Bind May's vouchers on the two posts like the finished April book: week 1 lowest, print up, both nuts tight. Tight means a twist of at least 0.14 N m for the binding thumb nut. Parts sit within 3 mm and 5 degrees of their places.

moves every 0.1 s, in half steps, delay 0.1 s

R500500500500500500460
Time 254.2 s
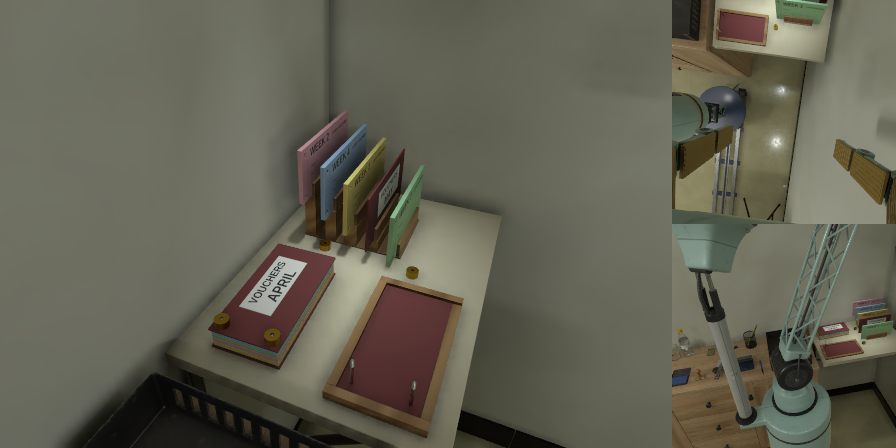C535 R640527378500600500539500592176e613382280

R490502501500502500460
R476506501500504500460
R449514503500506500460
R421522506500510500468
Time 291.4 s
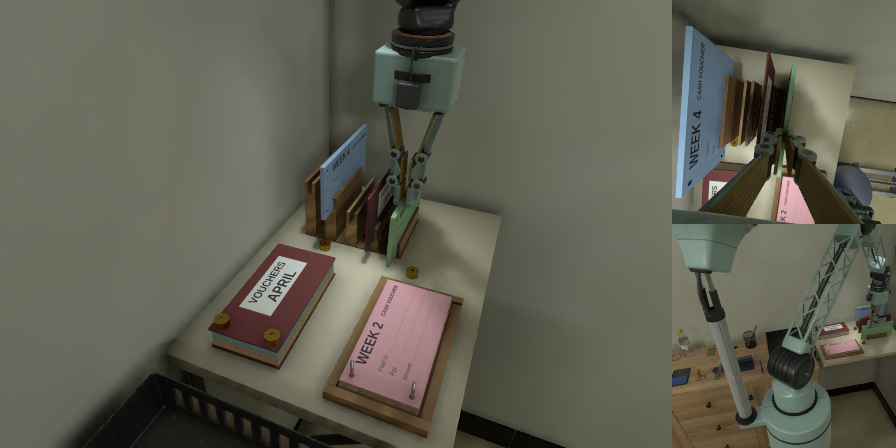C535 R531597417500600500592500462007e557427340

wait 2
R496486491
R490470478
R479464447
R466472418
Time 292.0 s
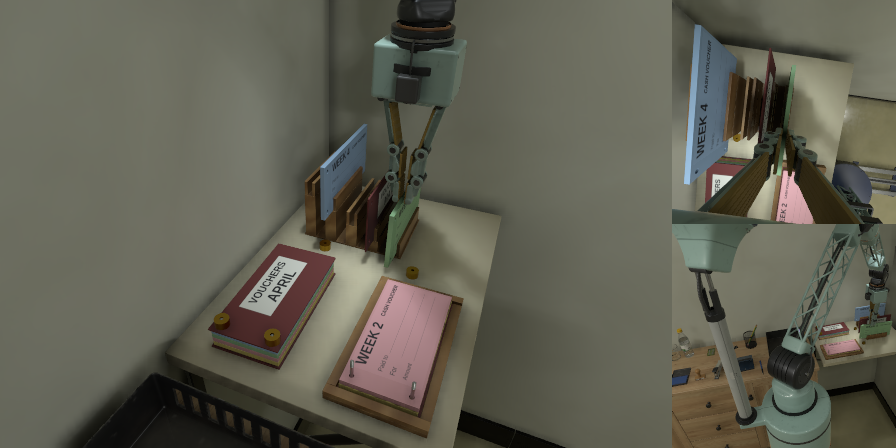C535 R530593414500600501592500462008e557424338

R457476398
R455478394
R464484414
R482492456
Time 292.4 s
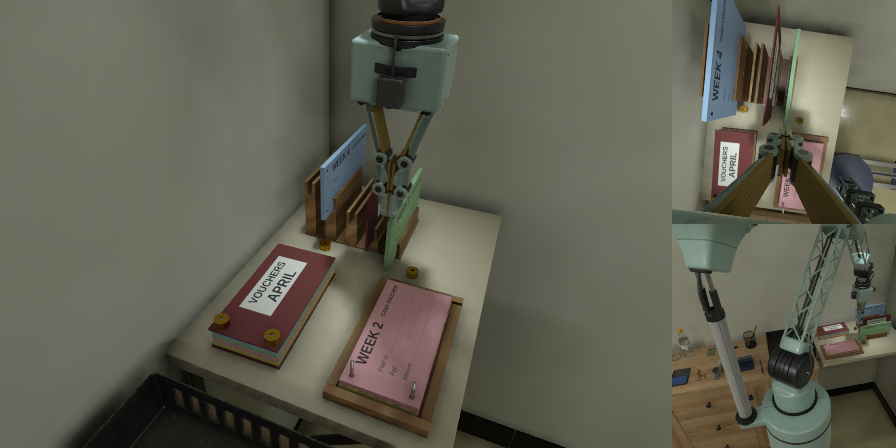C535 R521588393500600502592501462000e553413324

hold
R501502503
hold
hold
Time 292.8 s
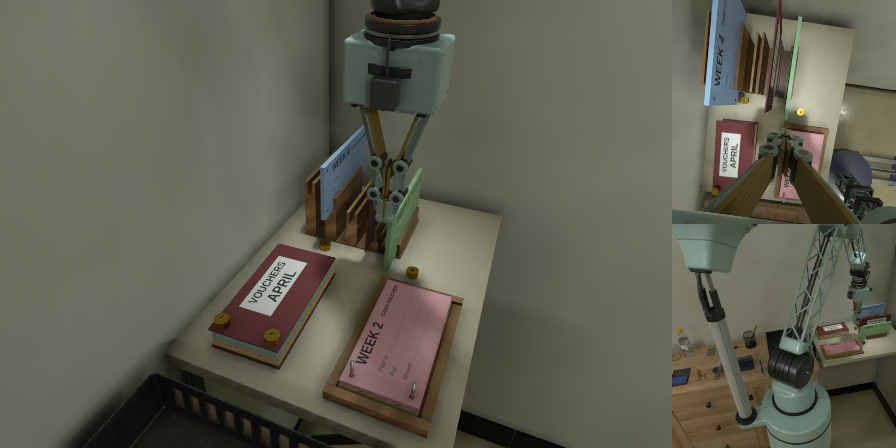C535 R519587390500600501592500462000e551411321

R505502515500500500518
R513502532
R524504560
R532506581
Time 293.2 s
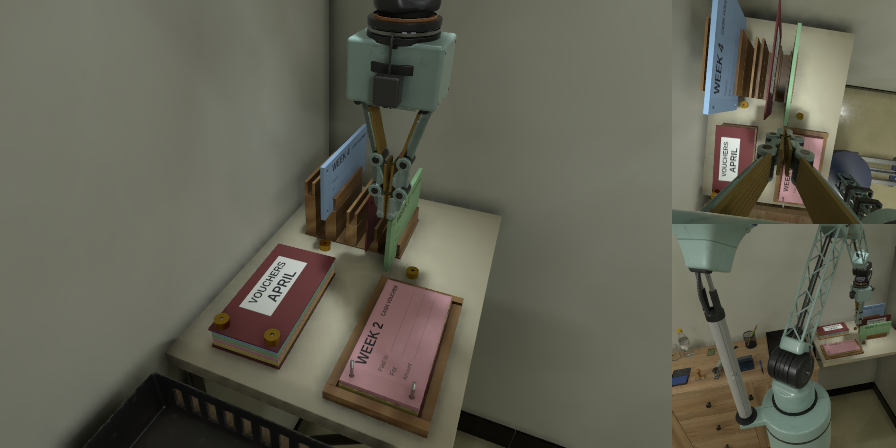C535 R521587394500600500592500462008e552413323

R536510590
R535512588500500500500
R524512564
R515516537
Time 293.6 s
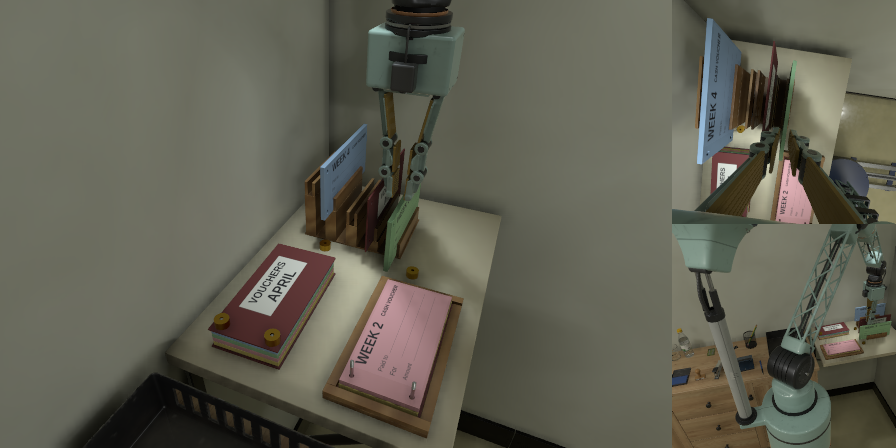C535 R529589413500600499593499462018e557421334

R506512513
hold
hold
hold
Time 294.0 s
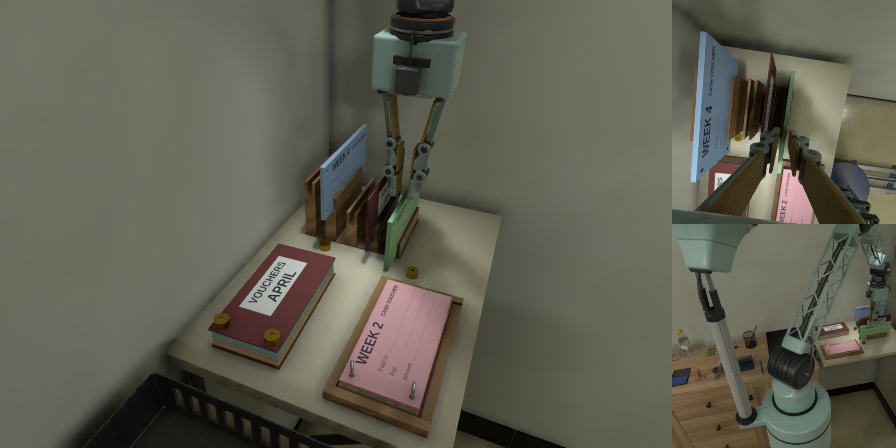C535 R530591416500600499592500462018e558424338

R499512497
R499522494
R498526492
R500522493
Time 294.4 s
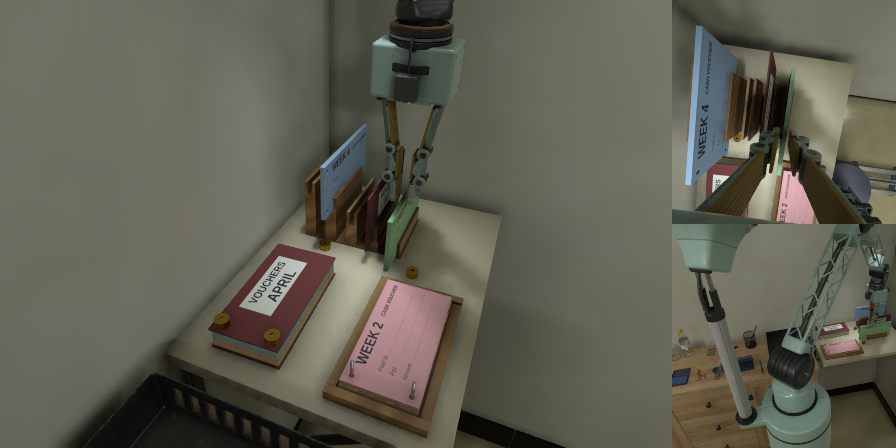C535 R530594415500600500592500462018e557424338

R500514496
hold
hold
R500500500499502502482
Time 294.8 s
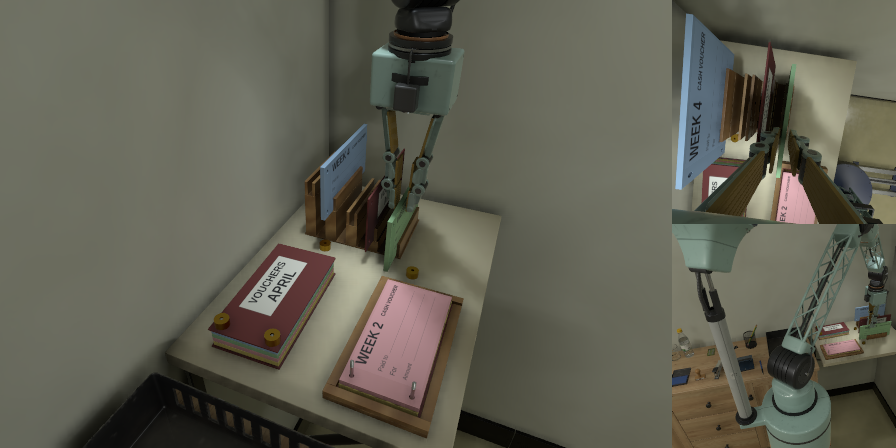C535 R530597414500600500593500462018e556425339

hold
R500500500500500500500
hold
hold
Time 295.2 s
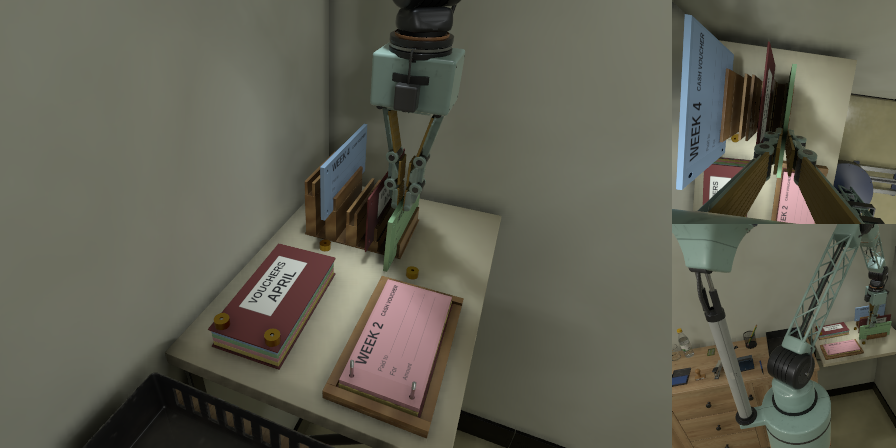C535 R530597414500600500592500462007e557426339

hold
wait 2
R497484493
R491470480
R479464447
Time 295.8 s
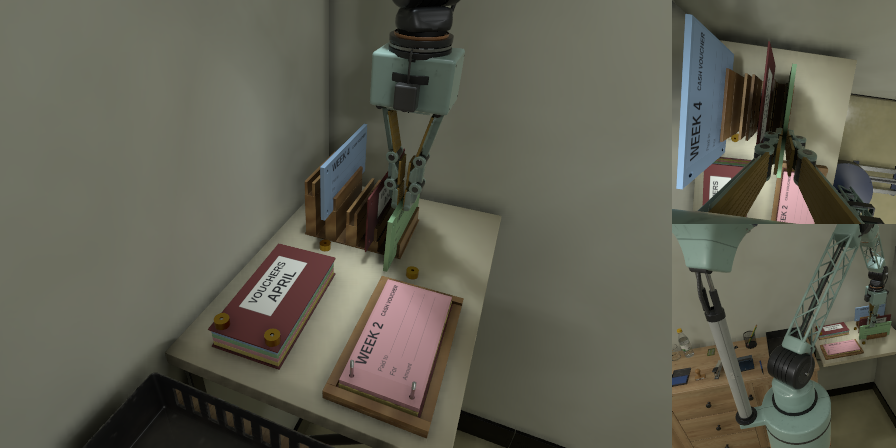C535 R529596414500600500592500462007e557425338

R466470418
R458474401
R457476398
R458478397
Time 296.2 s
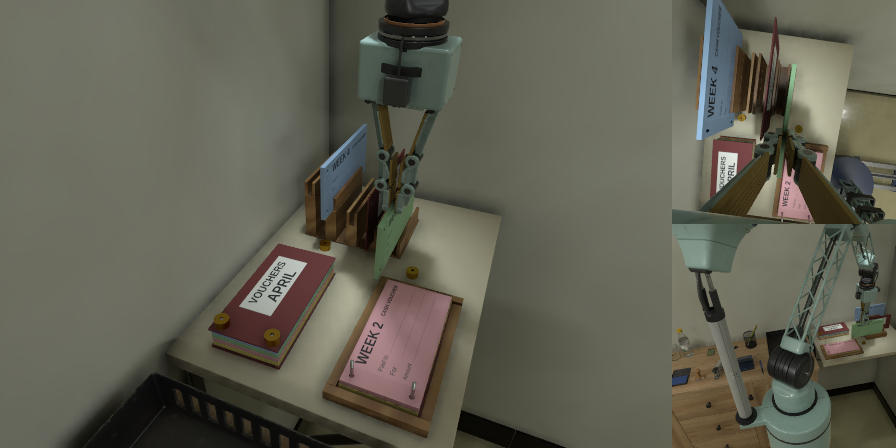C535 R523589399500600502592501461007e553415327

R458478397
R456478396
R459478399496502500500
R470482408493520496500
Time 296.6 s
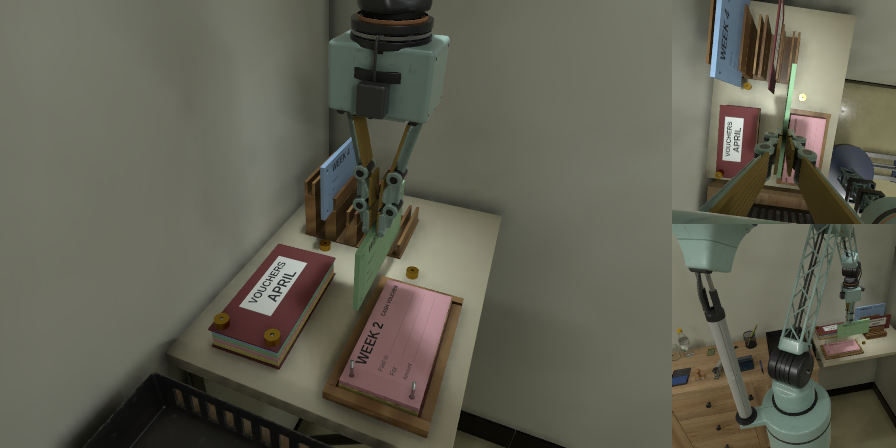C535 R514585377500600502592501461007e548406313

R486488421489540491500
R503496445484558488500
R517502468482572487500
R524506480481578486500
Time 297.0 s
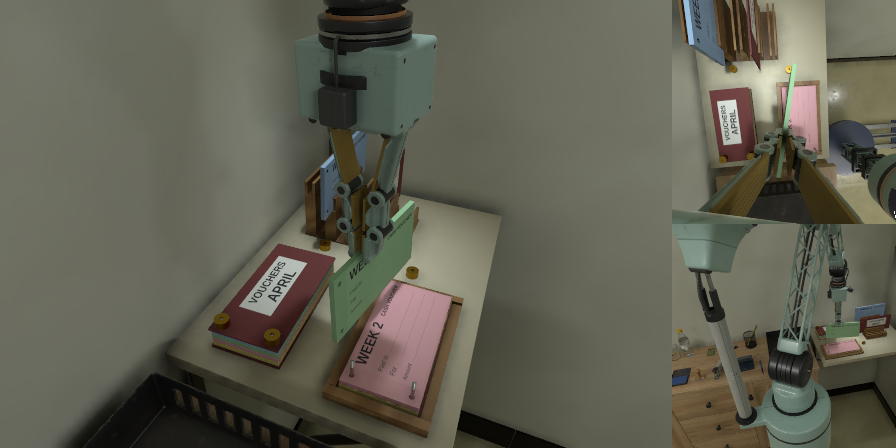C535 R510582360506600497579493439007e544402304

R525504482480578487500
R526504481480576490500
R526504481478576494500
R524504480478578498500
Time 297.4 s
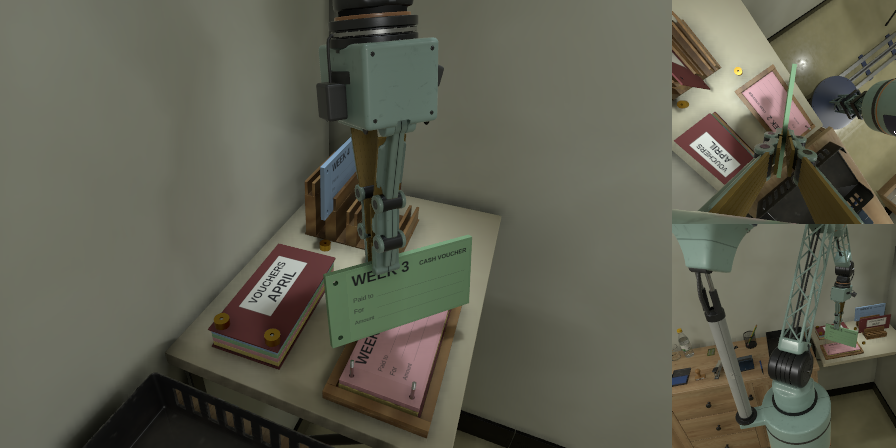C535 R515583355508597479532477408007e545407312

R523506481478576501500
R522514480479570504500
R519524481481560505500
R510532487489536503500
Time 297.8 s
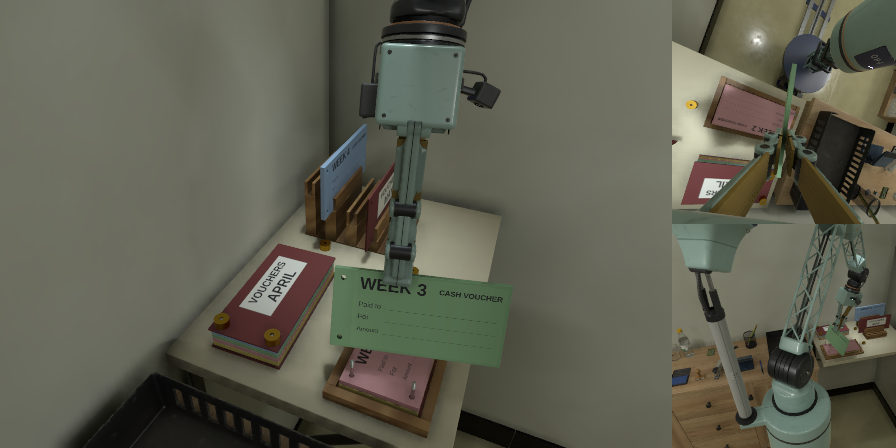C535 R520585351492593463479462410007e555409320

R502534492497514501500
R498524496
hold
R501498498500500500500
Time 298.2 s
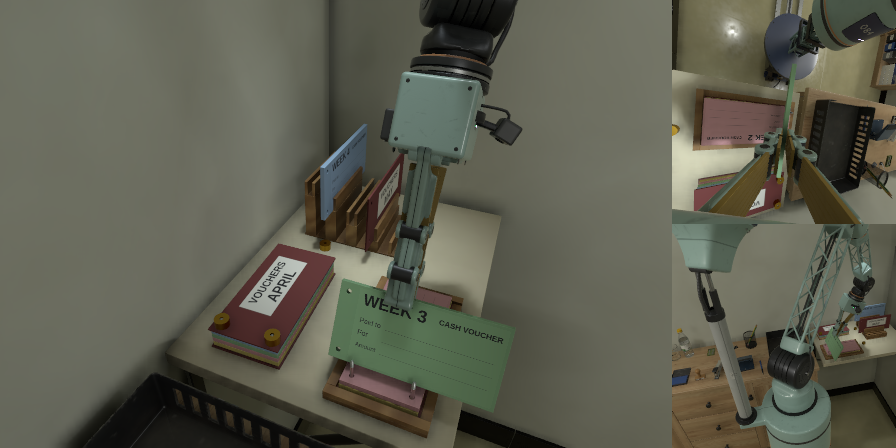C535 R521591349484591461465458416007e557413326

hold
R500502500
R500510500
R499516497500500500537
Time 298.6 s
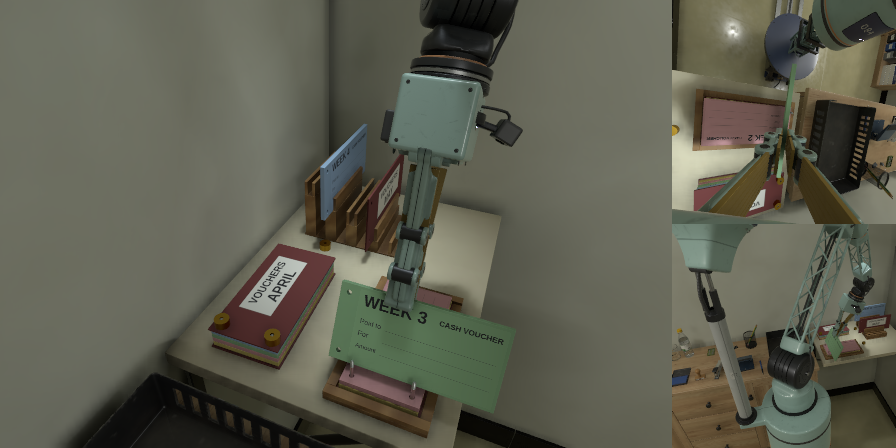C535 R521591348483591461465458416007e557413326

R499512497
R499504497
hold
hold
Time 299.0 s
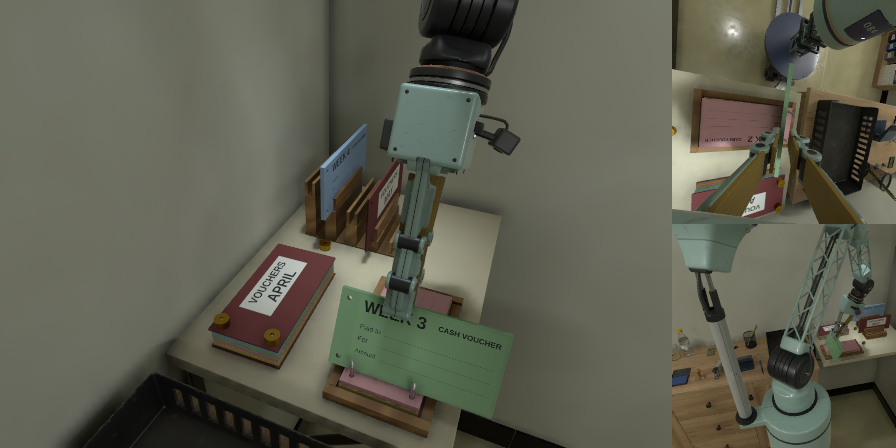C535 R521593348483591461465458416025e557414327

hold
R501502503
R504512512
R510526522
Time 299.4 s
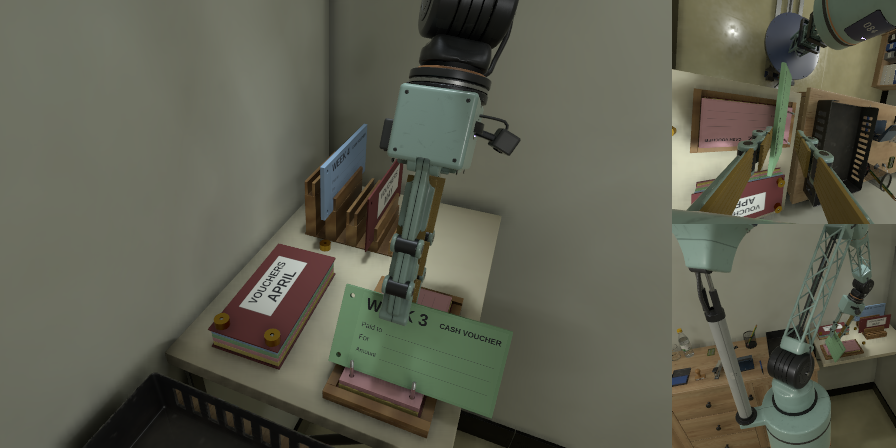C535 R521593348483591461465458416044e557414327

R513546529
R513558532
R512560526500500500500
R508552517503500499500
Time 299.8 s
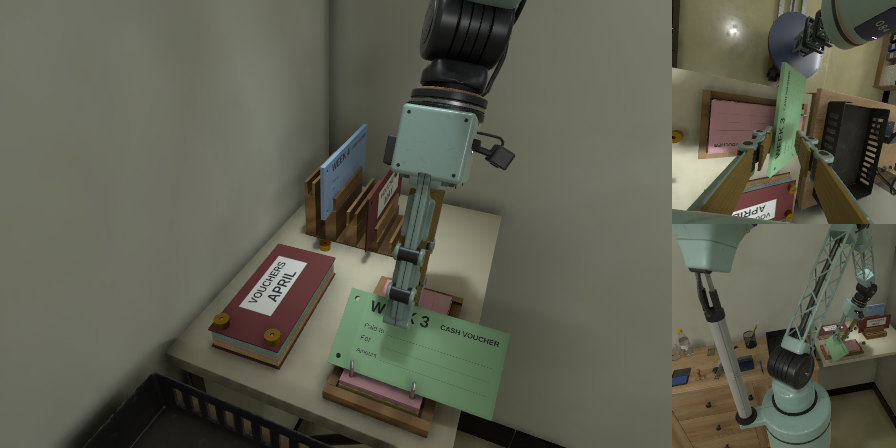C535 R523602354483590461465457417044e557422335

R504536512515500495500
R503520507528500489540
R494504487539500482540
R488496467546500479540
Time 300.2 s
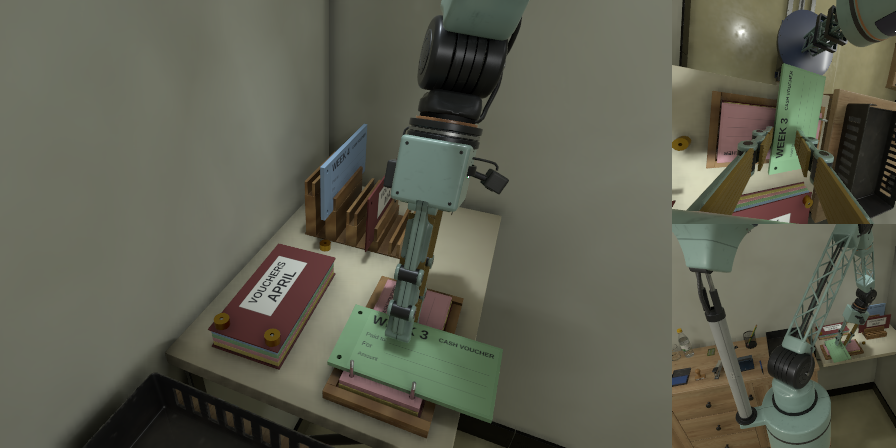C535 R525611357486594468464465413044e554425337

R481494458544500482540
R484498462534500486540
R485504472521500489540
R489504484508498495527
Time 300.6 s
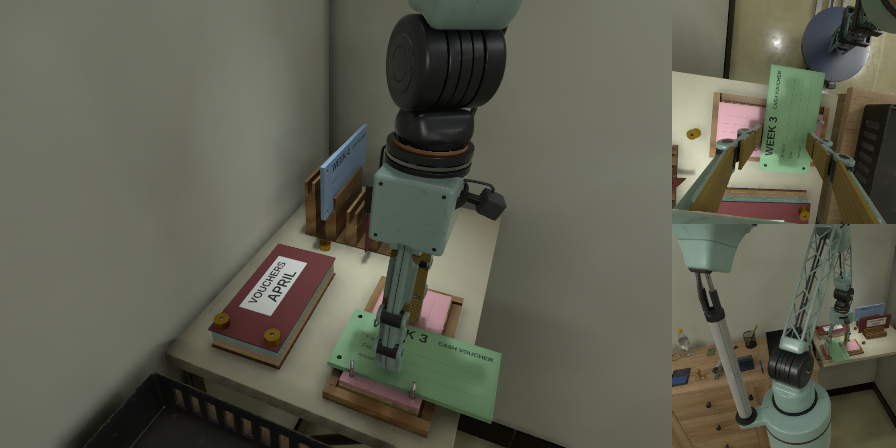C535 R522611349498600496461496408094e542414320

R498502496501498498500
R502500501
hold
hold
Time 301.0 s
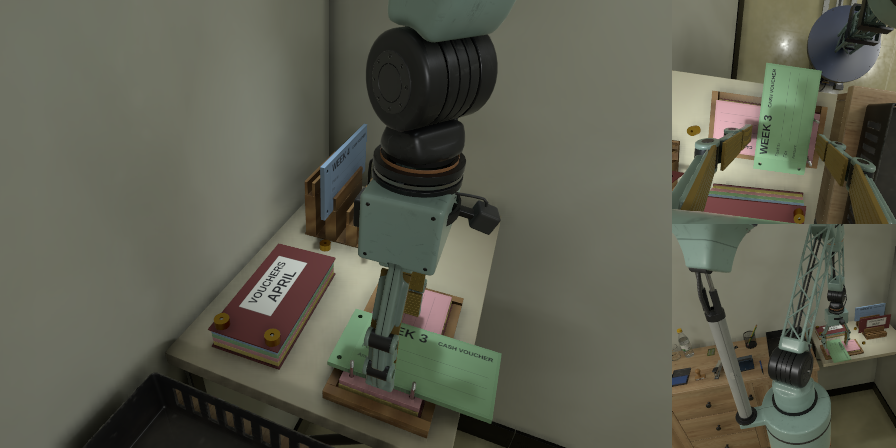C535 R521611347500600500462500408121e539414318

hold
R500514500
R500524500
R499520502500502500478
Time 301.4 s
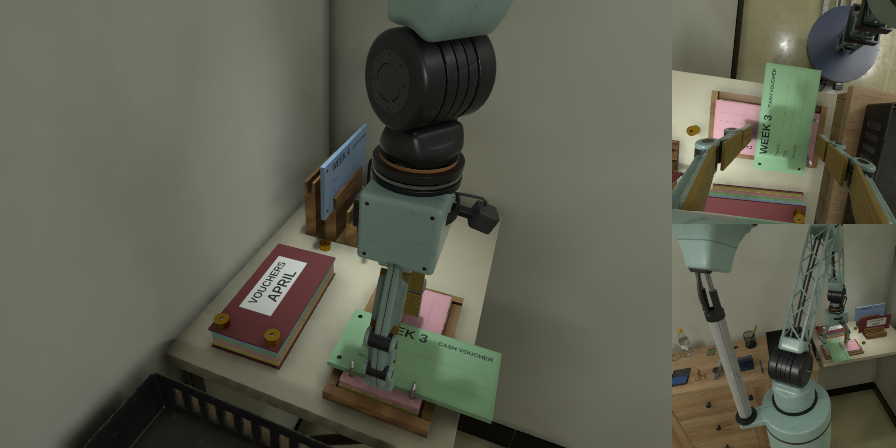C535 R521612347500600500462500408121e539415319

R500506500
hold
hold
hold
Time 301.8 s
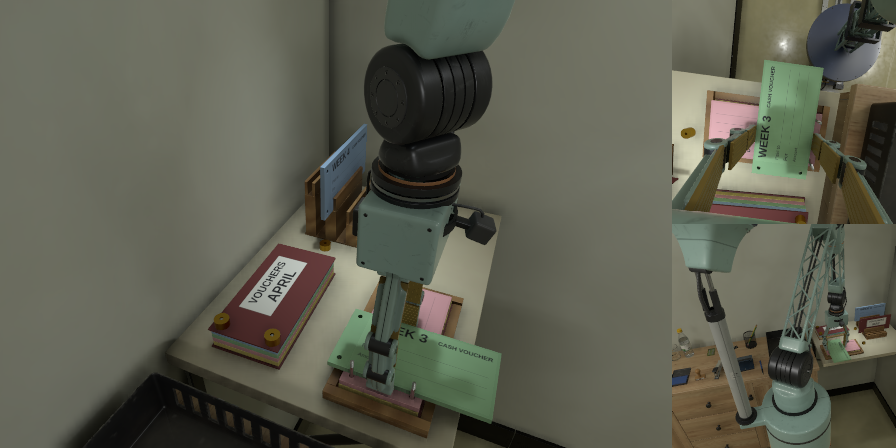C535 R521615348500600500461500408105e538417320

hold
R500500500500500500493
R500500500500500500504
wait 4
R500480500
R500462500500496500500
R502452501500478500500
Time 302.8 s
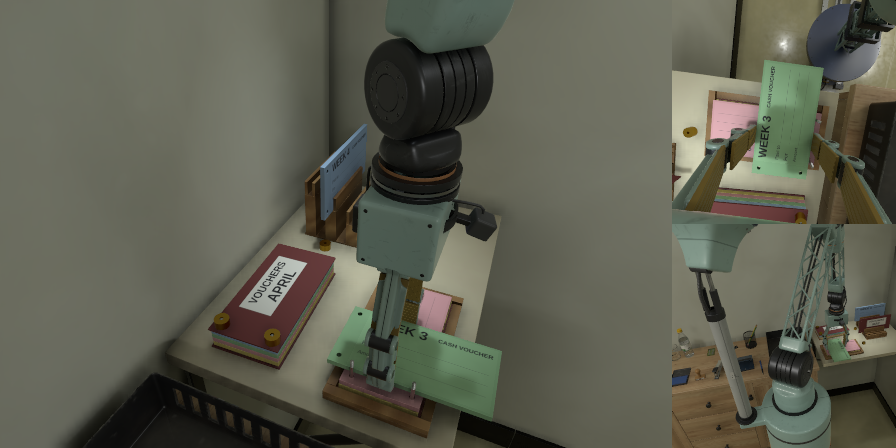C535 R521612348500600500461500408104e538416319

R502460501500456500500
R503474499500436500500
R502490501500424500500
R501502506498422499500
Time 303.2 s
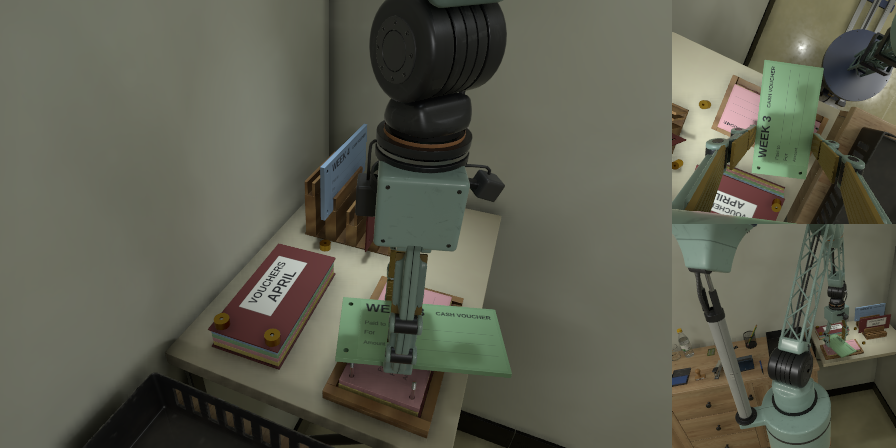C535 R521605348500600501498501400104e542409314

R500500504498422499500
R501498503500422500500
R502498504502422501500
R502500504500422500500
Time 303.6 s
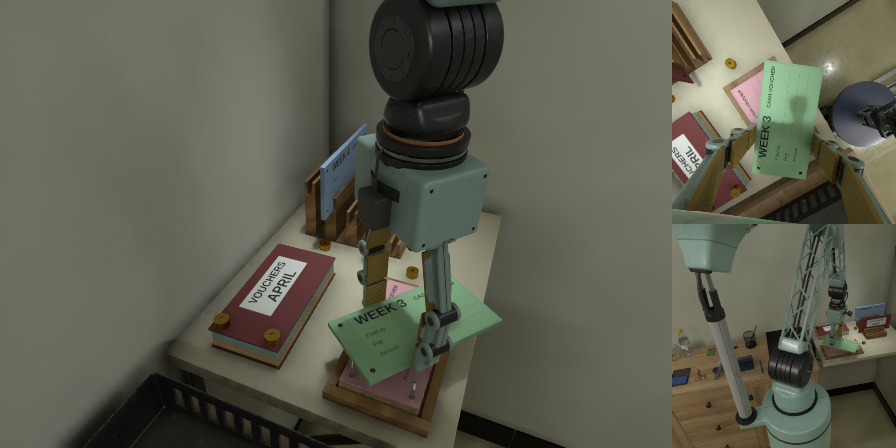C535 R521605348500600500554500416104e542410314

R502500504500424500500
R501500503501436498500
R501500503501452498500
R499504502501472498500
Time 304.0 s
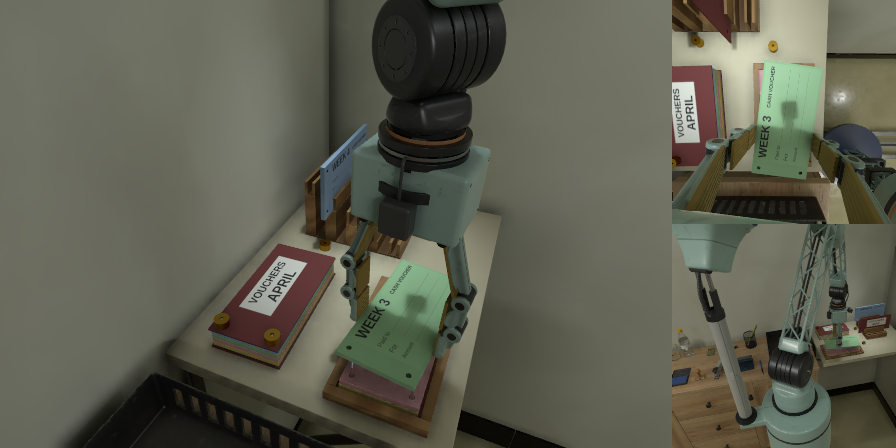C535 R522605349500600500589500454104e543410315

R500508500500490500500
R500506500
hold
R500500500500498500500
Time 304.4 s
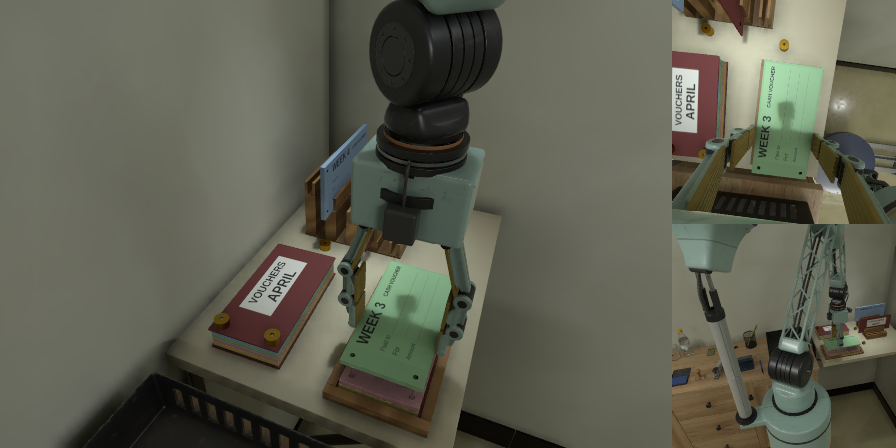C535 R521606349500600500592500461104e542411315

hold
hold
R500502500500502500500
R500506500
R500510500
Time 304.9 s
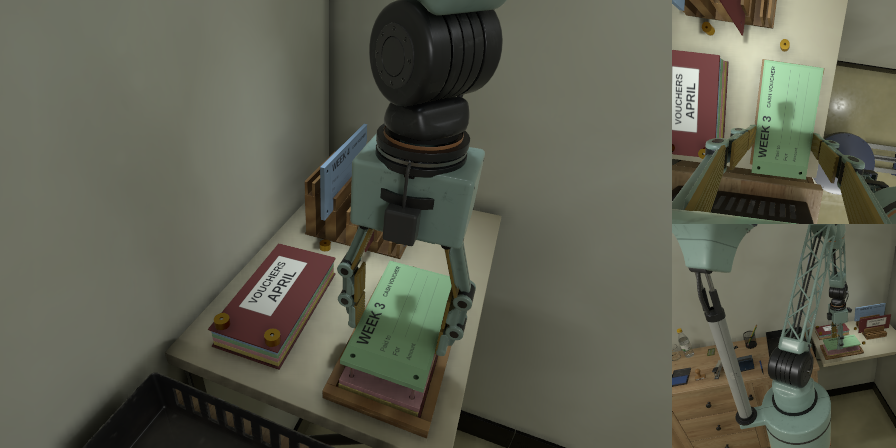C535 R522607349500600500592500462104e542411316

R500510500
hold
hold
hold
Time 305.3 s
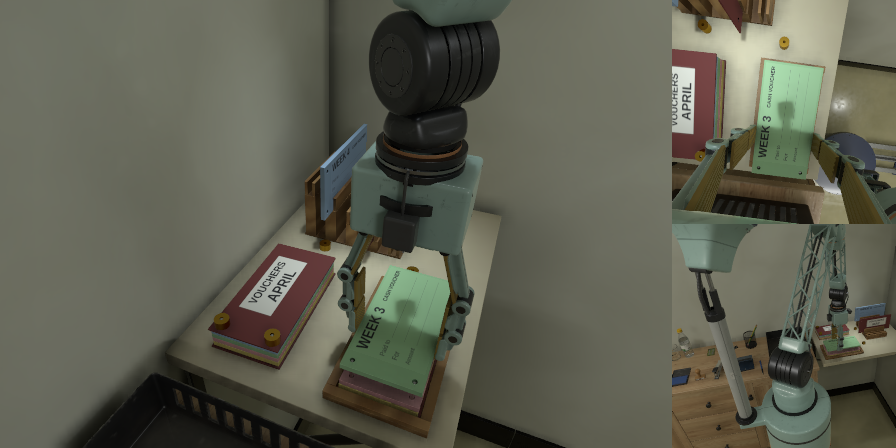C535 R521609349500600500592500461104e541412317

R500500500
R500502500
R500510500
R500520500
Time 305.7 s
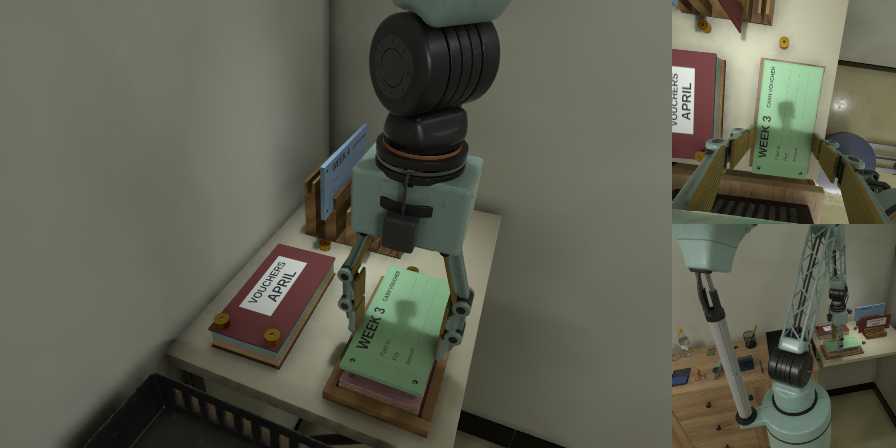C535 R522609349500600500592500461104e541413317

R500528500
R500526500500500500513
R500516500
hold
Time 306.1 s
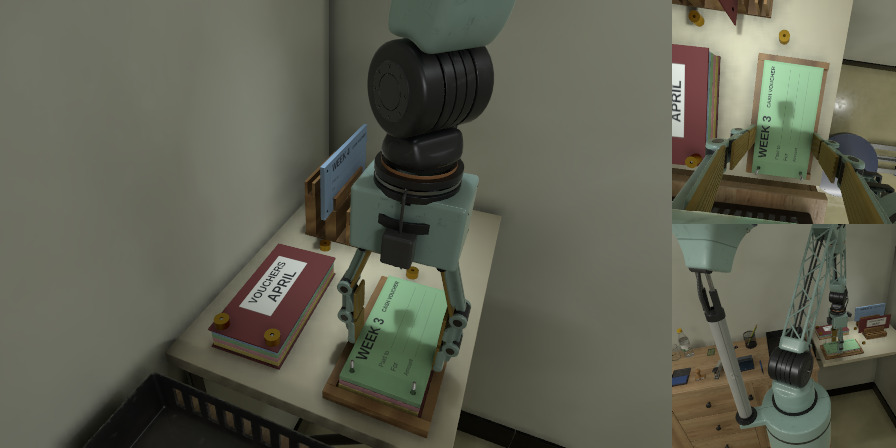C535 R521615349500600499592500461106e539416321

hold
hold
hold
R499482502
R496462510500500500460
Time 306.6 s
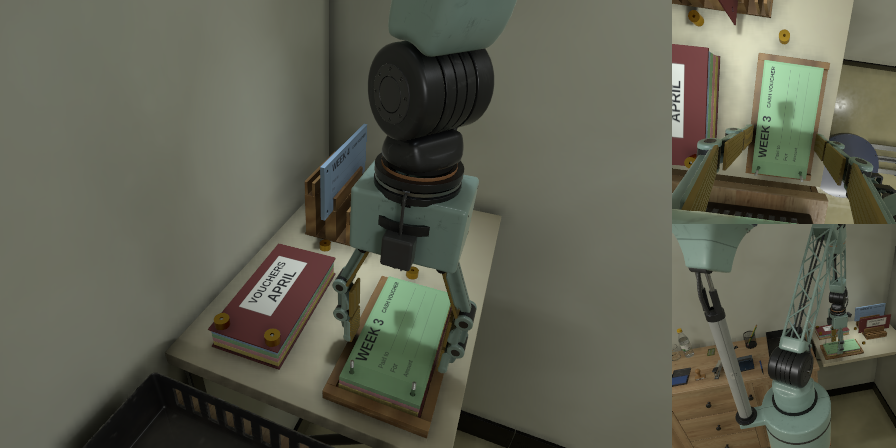C535 R522615349500600500592500461118e539417321

R487442532500500500460
R478434559500500500460
R469428577498500499460
R467430583498500499460
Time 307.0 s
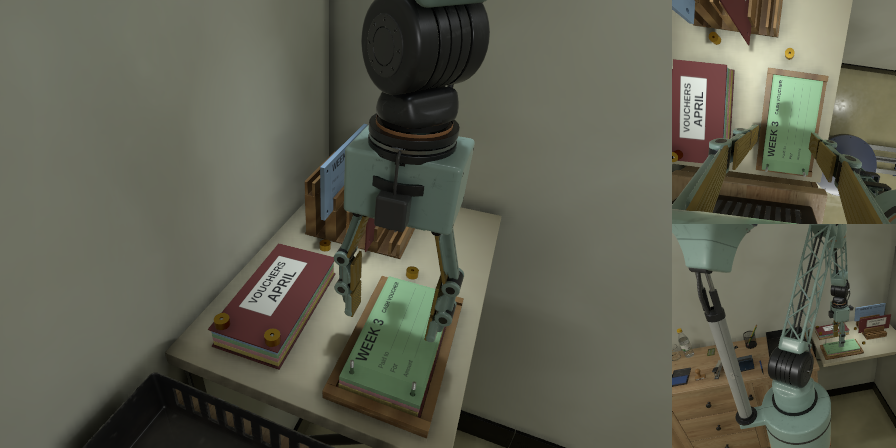C535 R519604356500600500592500461092e543411316

R464432588500500500460
R465432587502500501460
R465432587502500501469
R467434588
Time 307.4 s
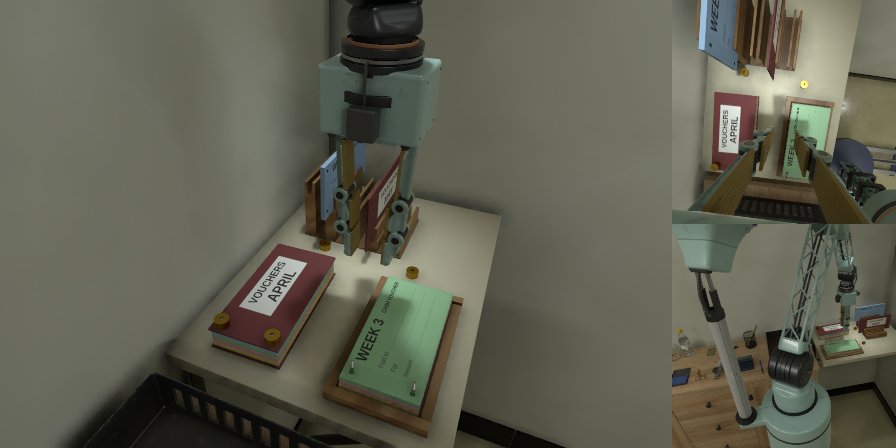C535 R512588374500600499592499461034e546408315

R466436589
R467438592
R472448598
R480460605
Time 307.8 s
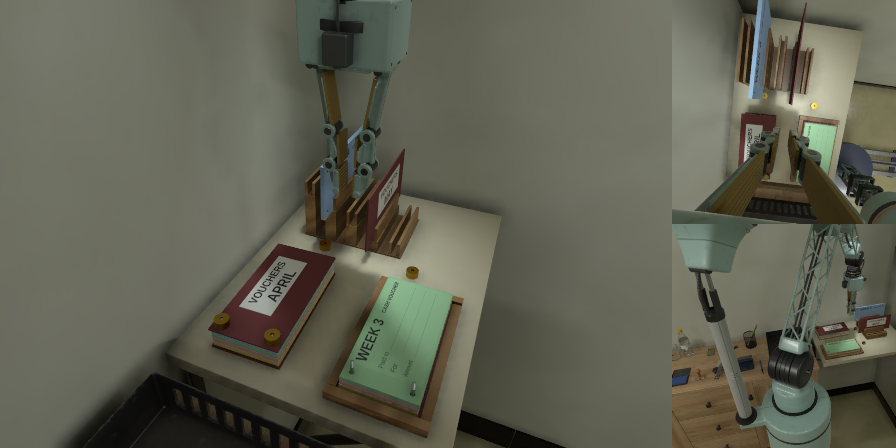C535 R505574393500600498592499461018e546410317

R487480612
R495494615
R498510609
R501522594
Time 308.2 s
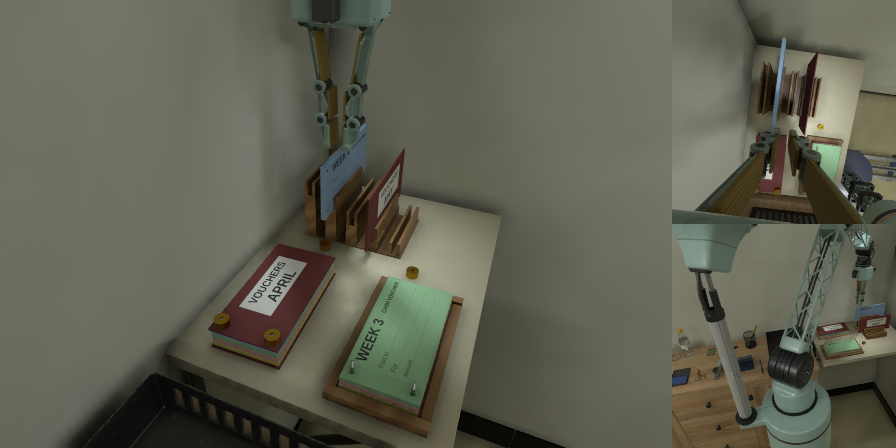C535 R502568416501600498592499461018e546420329

R503534560
R501538524
R500526504
hold
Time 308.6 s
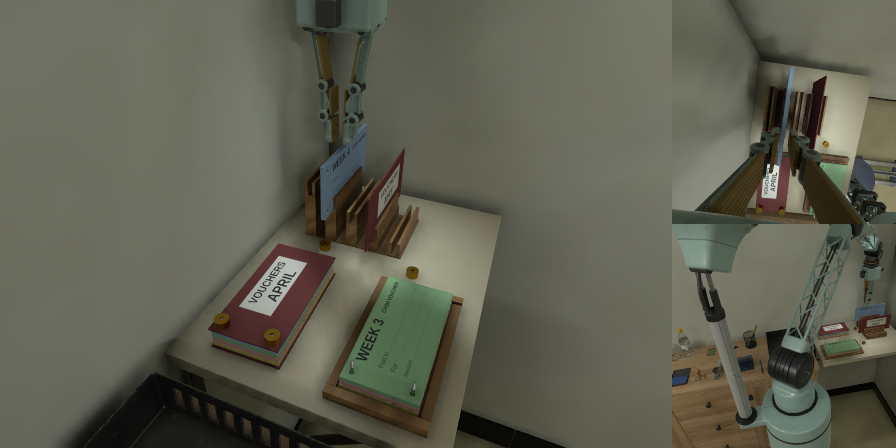C535 R502572429500600497592499461018e545430338

hold
hold
R500512500
R502522501
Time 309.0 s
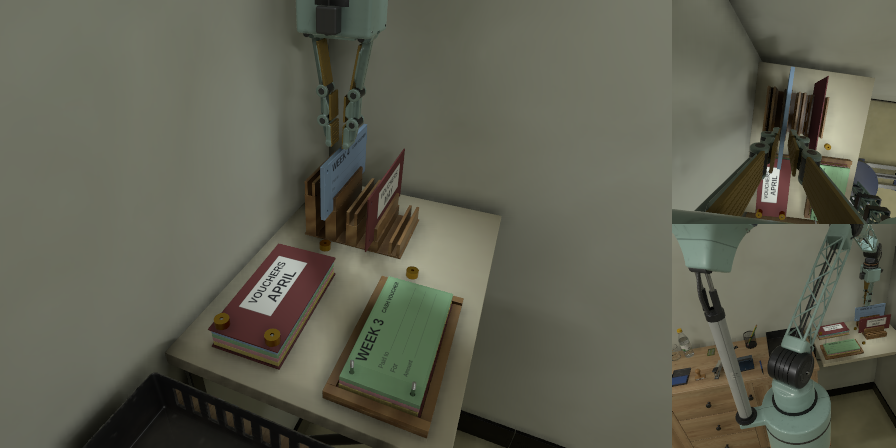C535 R502575429500600499592500461018e545430338

R501528503
R501524503
R500514500502500501500
hold
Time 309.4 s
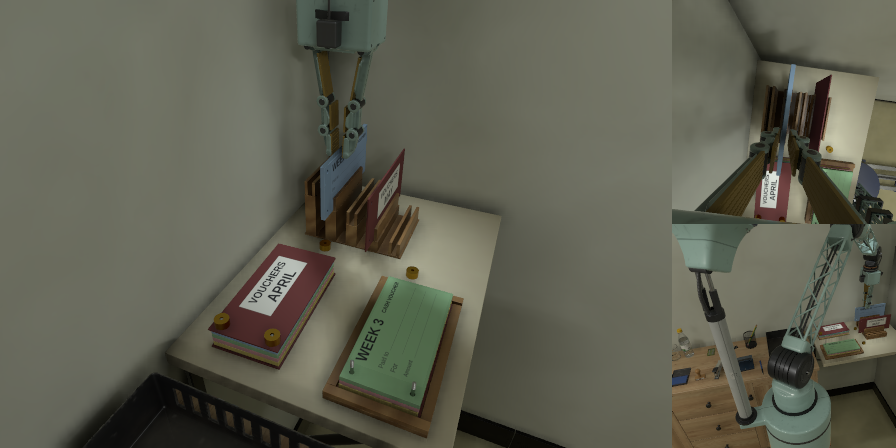C535 R502580430500600499592500461018e544432340

hold
R500500500500500500482
hold
hold
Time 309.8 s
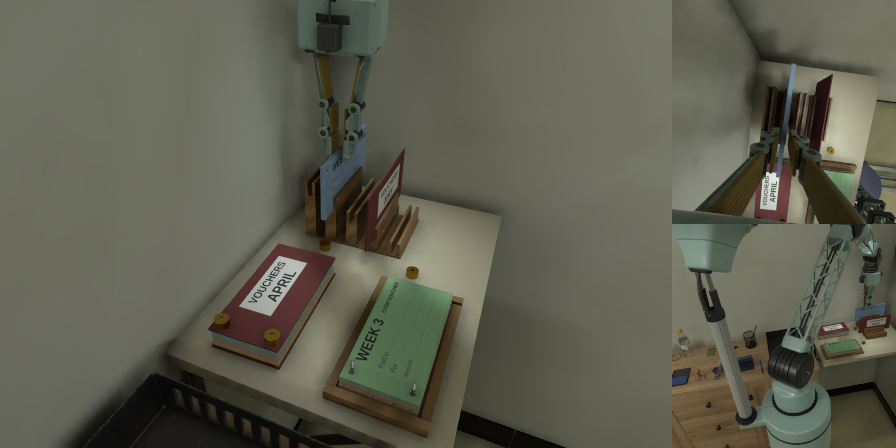C535 R502580430500600500592500461018e544432340

hold
hold
hold
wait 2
R497486493
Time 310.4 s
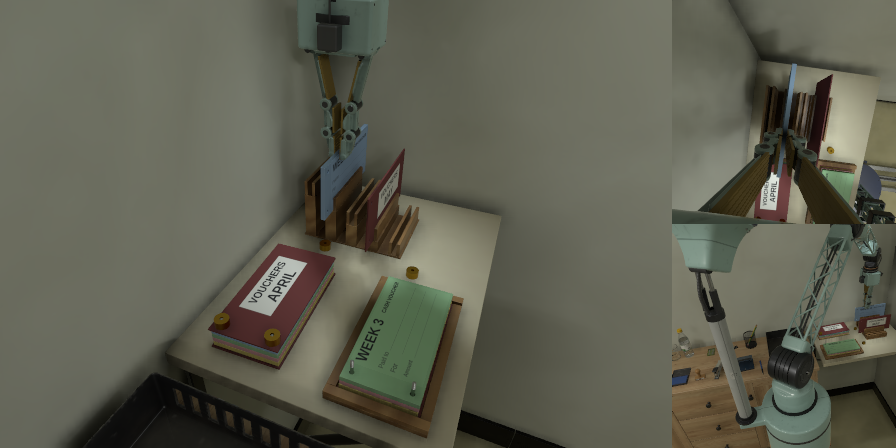C535 R502580430500600500592500461007e544432340

R491474480
R479474450
R467484421
R458494401
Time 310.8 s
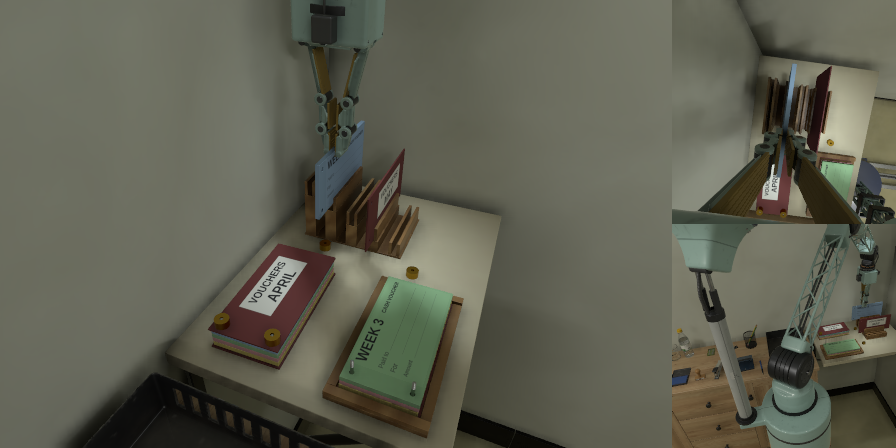C535 R499576422499600500592501461007e544428335

R456494396
R457498398
R457498398
R457498398
